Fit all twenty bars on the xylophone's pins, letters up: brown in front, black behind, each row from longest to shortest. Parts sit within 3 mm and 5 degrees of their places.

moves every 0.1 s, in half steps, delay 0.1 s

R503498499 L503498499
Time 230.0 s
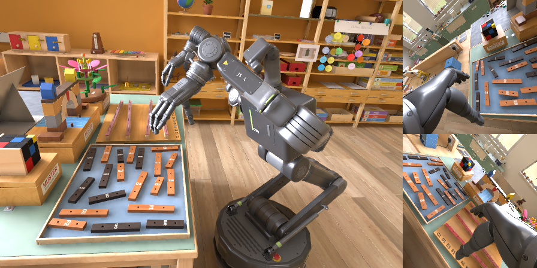C526 R480574539500600500412500453096t515488623i521606624m504606625r487607622l472604602e531546621 L484573424500600500588500547096t515512623i521394624m504394625r487393622l472396602e566560397

Rm500498500
Ri498500500m500481499r500489501l500498501
Ri496500500m500456485r500458494l502476507
Ri495500500m502444462r502436467l506446496
Rm502458456r503448447l507438468
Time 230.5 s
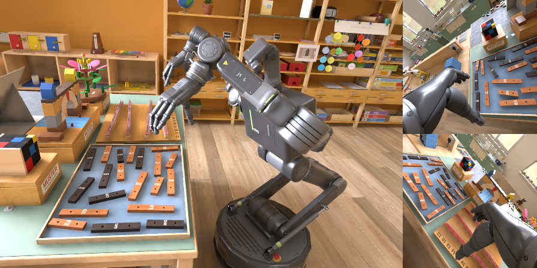C526 R480574539500600500412500453081t515488623i517606624m504562610r488564614l474578609e531546621 L484573424500600500588500547096t515512623i521394624m504394625r487393622l472396602e566560397

Ri498500500m502481468r502475456l504461454
Rl502488462
Rm500499493l500500484
Ri500499500m500500495r500501495l501501494
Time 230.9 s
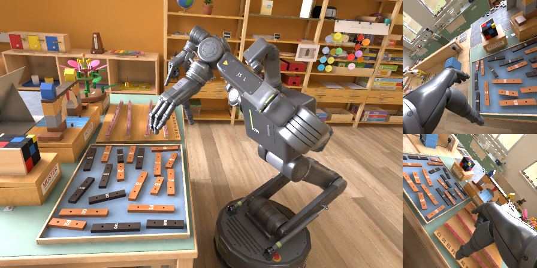C526 R480574539500600500412500453071t515488623i516605624m506543578r490539571l479539562e531546621 L484573424500600500588500547096t515512623i521394624m504394625r487393622l472396602e566560397

Rt500506501i499494501 L510498498
Rt500511501i499489501 L519498493
Rt500512501i500485501 L538498485
Rt500513500i500486500 L559498475
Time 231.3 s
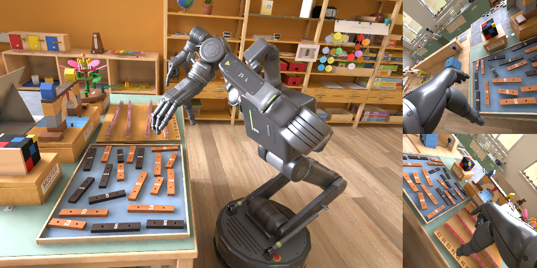C526 R479574539500600500412500453056t515498624i515594625m506544574r490540567l479539559e531546621 L487573422500600500588500547096t515512623i521394624m504394625r487393622l472396602e569560395

Rt500513500i500487500 L579498469
Rt500513500i500488500 L593496463
Rt500513500i500487500 L602496463
Rt500512500i500488500 L603498461e589520463
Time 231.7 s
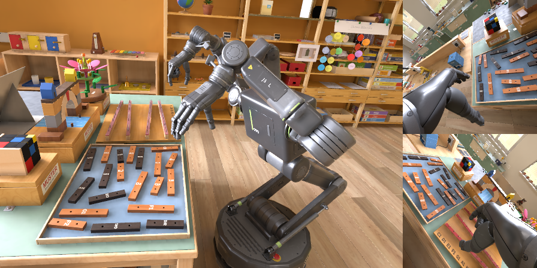C526 R480574539500600500412500453032t515513624i515577625m506544574r490540567l479539559e531546621 L504573416500600500588500547096t515512623i521394624m504394625r487393622l472396602e583564387

Rt500510500i500495500 L603498461e590518470
Rt500508500i500495500 L603498461e590522474
Rt500501499i500495499r500500499 L600498462e590526479
Rt501511497i502484496m500500498r500500497l500500498 L600498462
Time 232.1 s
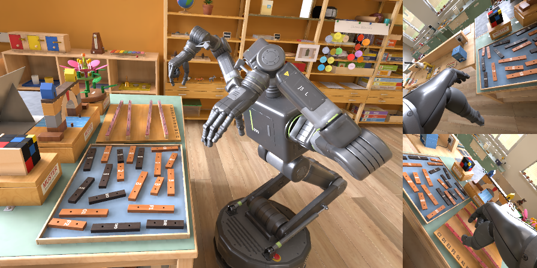C526 R480574539500600500412500453018t515523624i515570625m506543574r490540566l479539559e531546621 L524574408500600500588500547096t515512623i521394624m504394625r487393622l472396602e601568382

Rt500499500i500499500m500500501r500500499l500499500 L603496461
Rt501508499i501494499m500500499r500500499l500500499 L600498462
Rt499497501i498507502m500500501r500500501l500500501 L590498465
Rt500503500i500498500 L576498472
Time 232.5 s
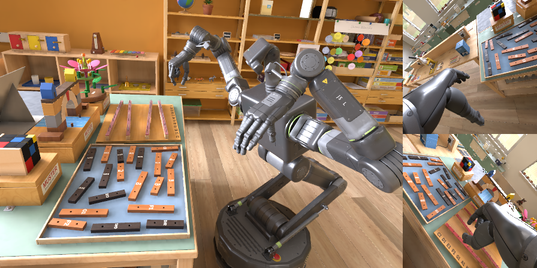C526 R480574539500600500412500453010t516528623i516563624m506543573r490540565l479539558e531546621 L544574400500600500588500547096t515512623i521394624m504394625r487393622l472396602e618575380

Rt499497501i499505501 L556496480
L537498487
L520498494
hold
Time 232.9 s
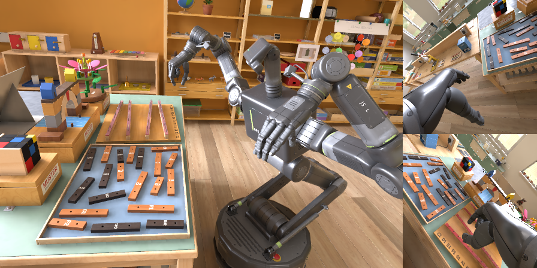C526 R480574539500600500412500453015t515526624i515568625m506543574r490540566l478539559e531546621 L552573397500600500588500547096t515512623i521394624m504394625r487393622l472396602e625578381

Rt500499500
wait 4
R503496504 L502496501
L504496502
R504496502 L503496504
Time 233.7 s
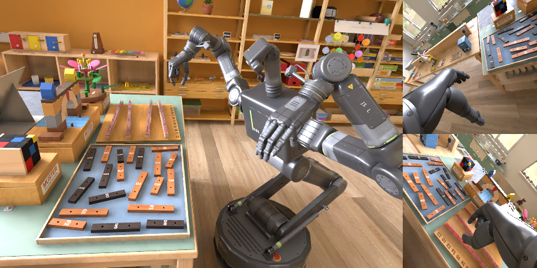C526 R480574539500600500412500453016t515525624i515568625m506543574r490540566l478539559e531546621 L552573397500600500588500547096t515512623i521394624m504394625r487393622l472396602e625578381

hold
hold
hold
R503492504 L504492502
R506478505499500502500e507480503 L505476503499500502500e497488501
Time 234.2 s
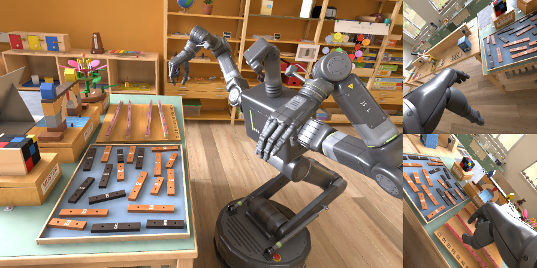C526 R480574539500600500412500453016t515525624i515568625m506543574r490540566l478539559e531546621 L553573397500600500588500547096t515512623i521394624m504394625r487393622l472396602e625578381

R508460506e513458506 L507460503e496474503
R509444504e515438505 L508444506e496460505
R505440503499500502500e512434499 L507440503499500502500e488458503
R500444500e512434499 L502442501e489458504
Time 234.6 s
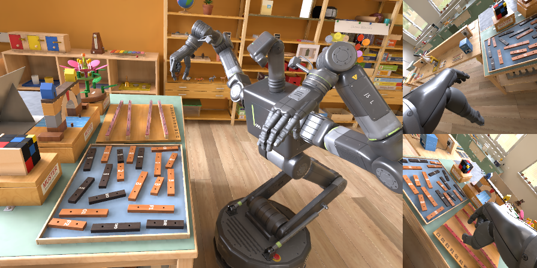C526 R481565540499600500412499453016t515525624i515568625m506543574r490540566l478539559e534535622 L554564398499600500588501547096t515512623i521394624m504394625r487393622l472396602e623571382

R497452501e512436499 L498452499e496458505
R499458502e509440500 L500458500e501456507
R500458500e509442500 L499458502e503458508
R500458500e507442499 L499458502e501458507
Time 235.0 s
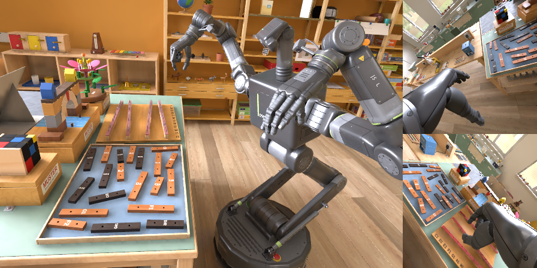C526 R481556540498600500412498453016t515525624i515568625m506543574r490540566l478539559e536523622 L554555398499600499588501547096t515512623i521394624m504394625r487393622l472396602e623562383

R500458500500500500500e507442499 L500458500e499460506
R499456502e505442498 L498456499e497460507
R498458499e504442497 L498458499501500498500e495460506
R496462498501500498500e502442496 L496462498e497462507
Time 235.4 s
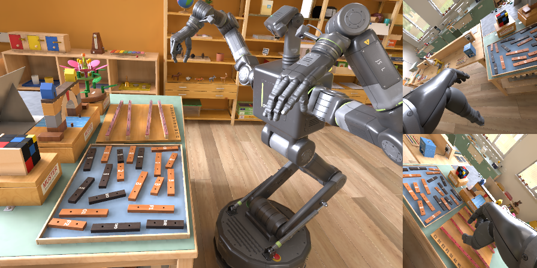C526 R481547539499600500412499453016t515525624i515568625m506543574r490540566l478539559e537511621 L554546397499600500588501547096t515512623i521394624m504394625r487393622l472396602e622554384

R496474498e499450497 L496474498e499472506
R496488498 L496488498e494488504
R498498499 L496498498e493502501
R497502501 L498502499501500498500
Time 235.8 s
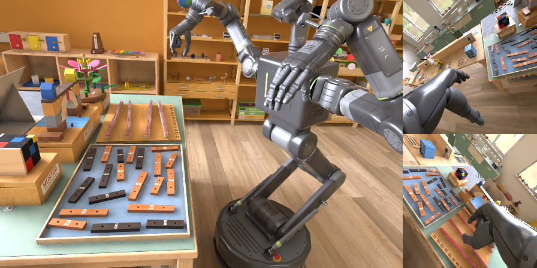C526 R480543539500600500412500453016t515525624i515568625m506543574r490540566l478539559e537504621 L553542397500600500588500547096t515512623i521394624m504394625r487393622l472396602e622551385

hold
L501496503
hold
B502501501
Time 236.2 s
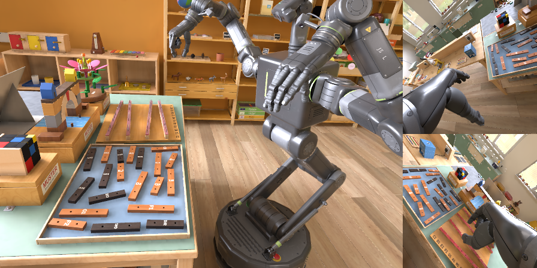C526 R480543539500600500412500453016t515525624i515568625m506543574r490540566l478539559e537504621 L553542397500600500588499547096t515512623i521394624m504394625r487393622l472396602e621552385

B509505505
B519512512
L496502494500500500500 B531520519
B541527525
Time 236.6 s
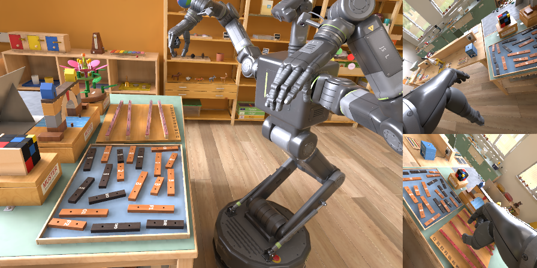C526 R477543533499600499413499451016t515525624i515568625m506543574r490540566l478539559e530504612 L553541393500600500587500549096t515512623i521394624m504394625r487393622l472396602e621552378

B550532529
L499500493 B554535532
B554536533
B554536533
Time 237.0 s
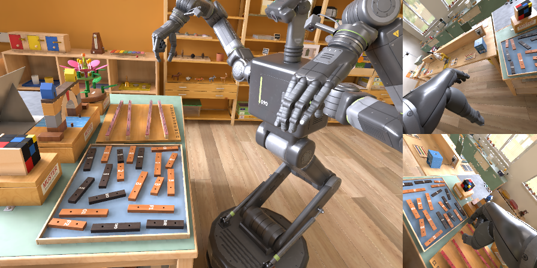C526 R464543499500600500417500444016t515525624i515568625m506543574r490540566l478539559e510504582 L552543365500600500583499556096t515512623i521394624m504394625r487393622l472396602e622551358

B549532530
B543528526
B533522520
B522514513
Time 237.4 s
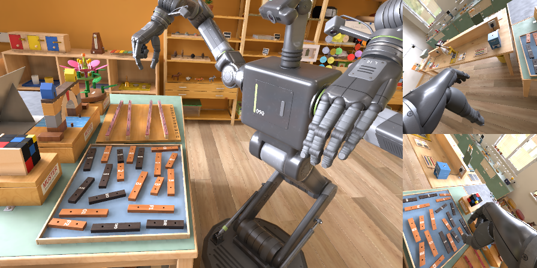C526 R456543466500600500422500437016t515525624i515568625m506543574r490540566l478539559e496504556 L554543340500600501578499563096t515512623i521394624m504394625r487393622l472396602e624551340

B511506507
hold
hold
hold
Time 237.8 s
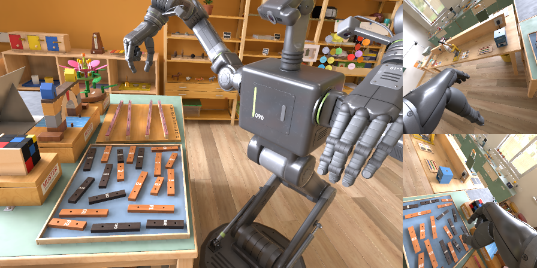C526 R455543460499600500423499436016t515525624i515568625m506543574r490540566l478539559e494505552 L555542336500600500577500564096t515512623i521394624m504394625r487393622l472396602e625551338

hold
hold
hold
hold
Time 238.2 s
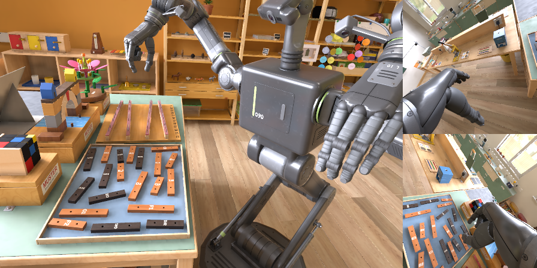C526 R455543460500600500423500436016t515525624i515568625m506543574r490540566l478539559e493504552 L555542336500600500577500564096t515512623i521394624m504394625r487393622l472396602e625551338

hold
hold
R498500504
R494500508498502499500
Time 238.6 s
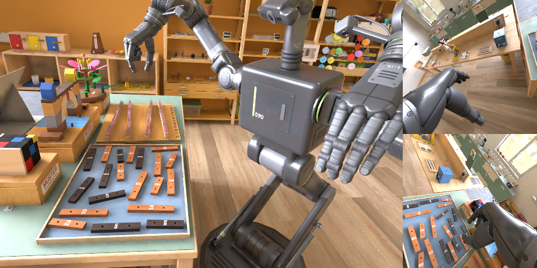C526 R455543460499600500423500436016t515525624i515568625m506543574r490540566l478539559e493504552 L555542336500600500577500564096t515512623i521394624m504394625r487393622l472396602e625551338

R486502515496504498500
R476504526494504499500e500524522
R468510538492506498500e501534531
R463516544488506497500e499544539
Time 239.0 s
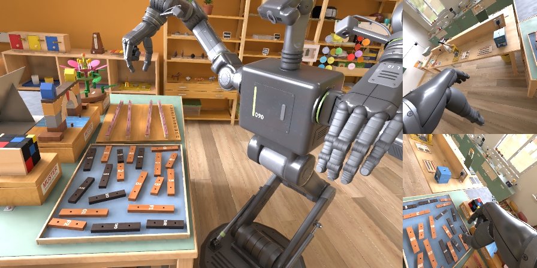C526 R451544463500600497422498437016t515525624i515568625m506543574r490540566l478539559e493509556 L555542336500600500577500564096t515512623i521394624m504394625r487393622l472396602e624552338

R461522548487508494500e494556541
R459532549487506494500e492566540
R458546546486504491500e486578538
R459556536485502490500e482588533
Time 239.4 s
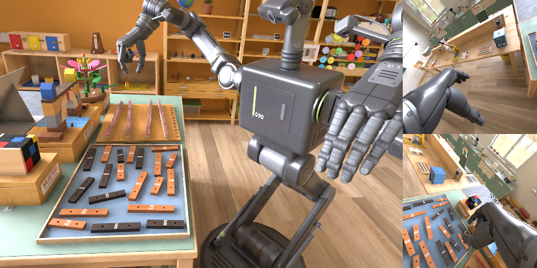C526 R444549472504599488419496441016t515525624i515568625m506543574r490540566l478539559e492522564 L555542336500600500577500564096t515512623i521394624m504394625r487393622l472396602e625551338

R465566523486498489500e475594524
R470578508486494489500e470598512
R477584487487488489500e462602500
R489588464489484490500e457604488
